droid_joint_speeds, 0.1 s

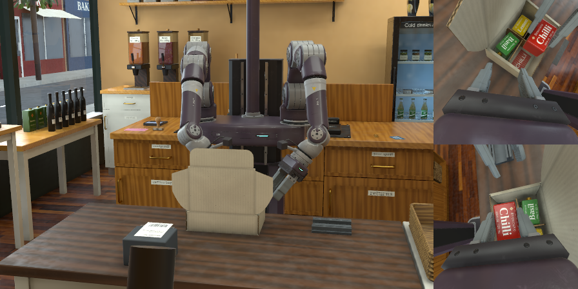R joints -10 20 72 51 -123 -50 -123, 440 24 122, -7 64 -77, 100 2 -8, 47. L joints 15 20 61 76 -110 -42 -139, 458 150 117, 24 -59 -77, -89 -44 6, 57. Torso joints 781. Base. Camera 2123 349 593, -96 -22 -19, -22 98 -1

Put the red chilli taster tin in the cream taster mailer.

[-0.14, 0.04, 0.01, -0.03, 0.09, 0.08, 0.03, 0.56, 0.00, 0.00, 0.00, 0.00, 0.00, 0.00, 0.00, 0.40, 0.000, 0.000, 0.000, 0.00]
